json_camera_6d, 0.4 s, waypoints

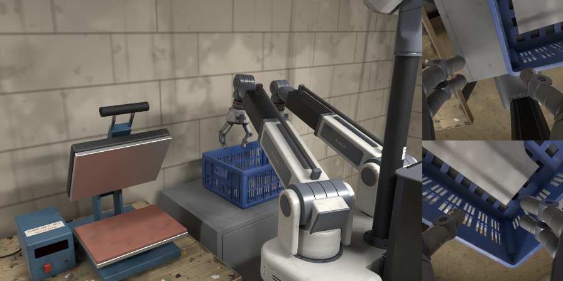R 291 6 1637, -1 95 30, 25 -29 92, 60, tips 0 -40 146, 12 38 147, -12 38 147. L 90 15 1434, -13 93 33, 96 3 29, 60, tips 0 39 146, 12 -37 147, -12 -38 147. Camera 1595, -1 -96 -28
{"right": {"position": [0.291, 0.006, 1.637], "rotation": [-0.967, -0.086, 0.238, 0.253, -0.291, 0.923], "gripper": 0.060, "thumb": [0.000, -0.040, 0.146], "index": [0.012, 0.038, 0.147], "middle": [-0.012, 0.038, 0.147]}, "left": {"position": [0.090, 0.015, 1.434], "rotation": [-0.259, -0.356, 0.898, 0.957, 0.029, 0.288], "gripper": 0.060, "thumb": [0.000, 0.039, 0.146], "index": [0.012, -0.037, 0.147], "middle": [-0.012, -0.038, 0.147]}}

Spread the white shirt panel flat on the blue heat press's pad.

{"right": {"position": [0.314, 0.019, 1.644], "rotation": [-0.723, -0.231, 0.651, 0.691, -0.227, 0.686], "gripper": 0.060, "thumb": [0.000, -0.039, 0.146], "index": [0.012, 0.038, 0.147], "middle": [-0.012, 0.038, 0.147]}, "left": {"position": [0.163, 0.052, 1.532], "rotation": [-0.445, -0.284, 0.849, 0.895, -0.105, 0.434], "gripper": 0.060, "thumb": [0.000, 0.039, 0.146], "index": [0.012, -0.038, 0.147], "middle": [-0.012, -0.038, 0.147]}}
